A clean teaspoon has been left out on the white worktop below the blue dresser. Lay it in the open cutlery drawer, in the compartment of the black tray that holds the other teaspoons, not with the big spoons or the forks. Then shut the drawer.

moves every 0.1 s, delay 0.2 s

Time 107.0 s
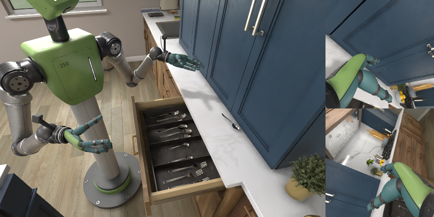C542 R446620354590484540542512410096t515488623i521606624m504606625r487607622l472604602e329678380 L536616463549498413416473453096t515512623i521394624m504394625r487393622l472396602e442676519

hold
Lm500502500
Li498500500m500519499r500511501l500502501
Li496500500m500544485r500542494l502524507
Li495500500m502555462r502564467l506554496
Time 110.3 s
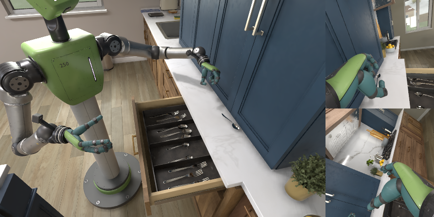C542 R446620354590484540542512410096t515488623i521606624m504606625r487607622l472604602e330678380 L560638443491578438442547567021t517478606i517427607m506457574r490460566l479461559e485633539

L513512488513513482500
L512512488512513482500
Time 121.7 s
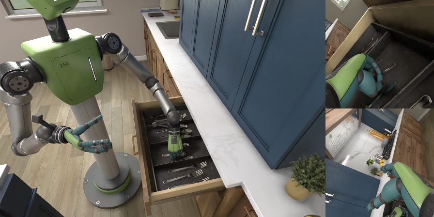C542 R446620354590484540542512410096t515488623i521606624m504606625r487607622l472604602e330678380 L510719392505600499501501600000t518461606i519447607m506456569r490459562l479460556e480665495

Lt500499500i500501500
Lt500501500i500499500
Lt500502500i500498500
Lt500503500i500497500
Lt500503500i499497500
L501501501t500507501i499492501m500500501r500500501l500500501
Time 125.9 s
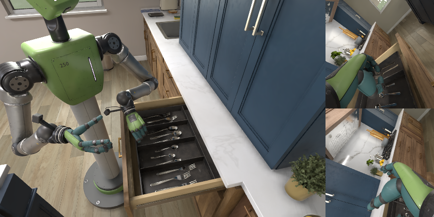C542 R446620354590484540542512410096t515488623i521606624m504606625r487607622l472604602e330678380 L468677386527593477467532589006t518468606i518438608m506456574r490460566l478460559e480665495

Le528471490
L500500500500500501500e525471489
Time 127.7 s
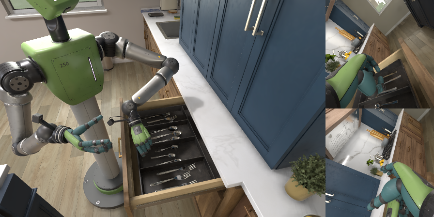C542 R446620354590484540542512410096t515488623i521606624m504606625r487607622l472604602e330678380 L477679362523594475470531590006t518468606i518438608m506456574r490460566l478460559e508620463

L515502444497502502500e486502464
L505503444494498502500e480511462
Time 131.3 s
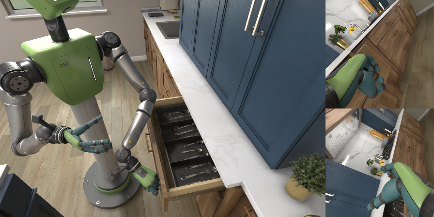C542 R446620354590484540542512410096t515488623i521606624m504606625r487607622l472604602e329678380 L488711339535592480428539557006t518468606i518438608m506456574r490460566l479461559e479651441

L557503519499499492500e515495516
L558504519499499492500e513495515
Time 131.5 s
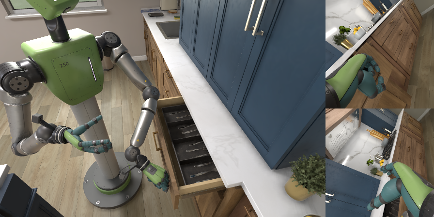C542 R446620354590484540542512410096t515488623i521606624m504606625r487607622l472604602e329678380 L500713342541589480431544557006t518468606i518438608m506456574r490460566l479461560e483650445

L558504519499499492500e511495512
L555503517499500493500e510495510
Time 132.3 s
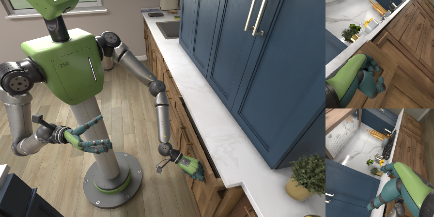C542 R446620354590484540542512410096t515488623i521606624m504606625r487607622l472604602e330678380 L543714355555581480438556555006t518468606i518438608m506456574r490460566l479461560e491646452

L518500503l500500499
L518500504
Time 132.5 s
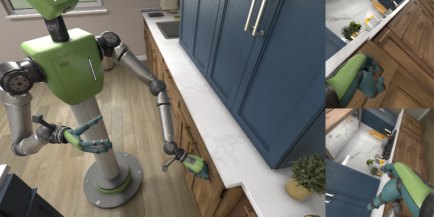C542 R446620354590484540542512410096t515488623i521606624m504606625r487607622l472604602e330678380 L549714356555581480438556555006t518468606i518438608m506456574r490460566l479461560e492645452

L516500504
L510500503
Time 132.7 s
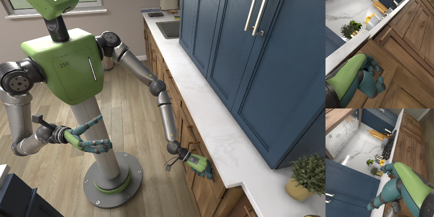C542 R446620354590484540542512410096t515488623i521606624m504606625r487607622l472604602e330678380 L553714357555581480438556555006t518468606i518438608m506456574r490460566l479461560e491645452

hold
hold
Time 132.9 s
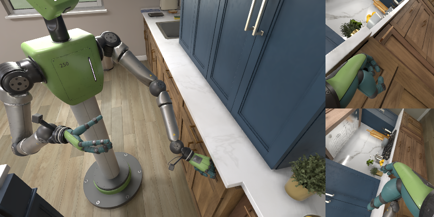C542 R446620354590484540542512410096t515488623i521606624m504606625r487607622l472604602e330678380 L557714358555581480438556555006t518468606i518438608m506456574r490460566l479461559e491644451

L493500499t500503500i500497500
L484499497t499509500i499492500
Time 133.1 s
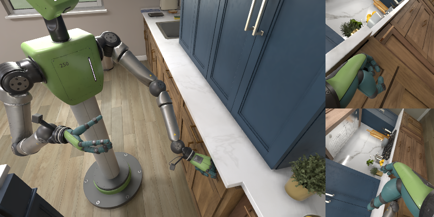C542 R446620354590484540542512410096t515488623i521606624m504606625r487607622l472604602e329678380 L557714358555581480438556555006t518468606i518438608m506456574r490460566l479461559e491645451

L472497496t499511500i498488500e505499508
L465493498t499510500
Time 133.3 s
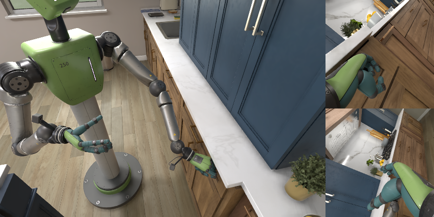C542 R446620354590484540542512410096t515488623i521606624m504606625r487607622l472604602e330678380 L556714358555581480438556555006t518468606i518438608m506456574r490460566l479461559e491645451

L463489501
L466488503
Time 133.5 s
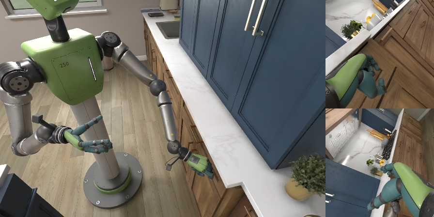C542 R446620354590484540542512410096t515488623i521606624m504606625r487607622l472604602e330678380 L551714357555581479438556555017t517475606i517431608m506456574r490460566l478461559e492645453

L474489502
L482493502
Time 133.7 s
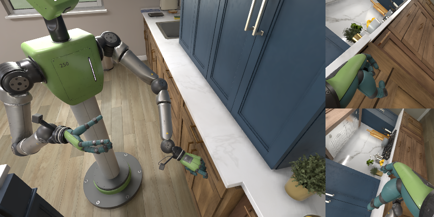C542 R446620354590484540542512410096t515488623i521606624m504606625r487607622l472604602e329678380 L543711357555581479438556555024t517480606i516426608m506456574r490460566l478461559e494645456

L491497501
hold
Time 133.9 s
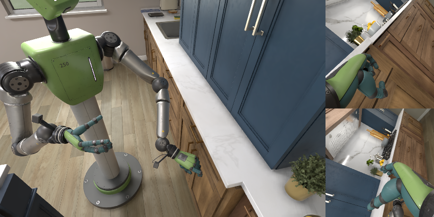C542 R446620354590484540542512410096t515488623i521606624m504606625r487607622l472604602e329678380 L537709358555581479438556555025t517481606i516426608m506456574r490460566l478461559e495645459

L500500500
hold
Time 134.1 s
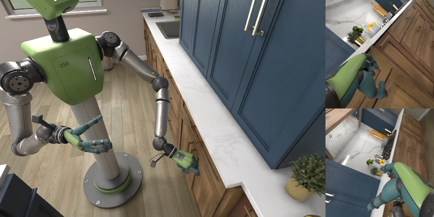C542 R446620354590484540542512410096t515488623i521606624m504606625r487607622l472604602e329678380 L534708358555581479438556555025t517481606i516426608m506456574r490460566l478461559e495645460

hold
hold
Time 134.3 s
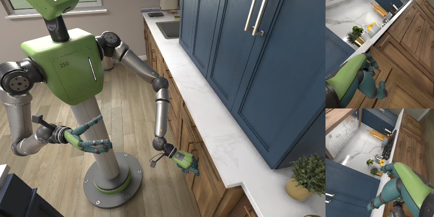C542 R446620354590484540542512410096t515488623i521606624m504606625r487607622l472604602e329678380 L534708358555581479438556555025t517481606i516426608m506456574r490460566l478461559e495645460

hold
hold
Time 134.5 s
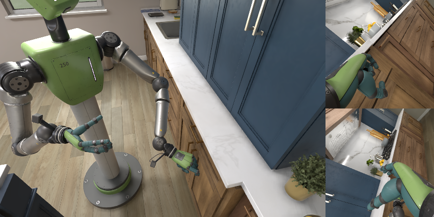C542 R446620354590484540542512410096t515488623i521606624m504606625r487607622l472604602e329678380 L534708358555581479438556555025t517481606i516426608m506456574r490460566l478461559e495645460

hold
hold
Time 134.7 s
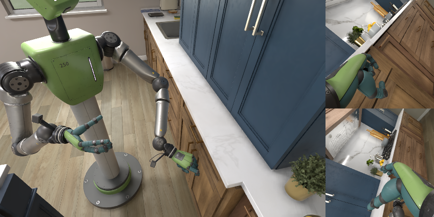C542 R446620354590484540542512410096t515488623i521606624m504606625r487607622l472604602e329678380 L534708358555581479438556555025t517481606i516426608m506456574r490460566l478461559e495645460

hold
hold
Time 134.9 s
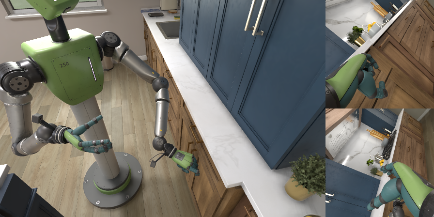C542 R446620354590484540542512410096t515488623i521606624m504606625r487607622l472604602e329678380 L534708358555581479438556555025t517481606i516426608m506456574r490460566l478461559e495645460

done
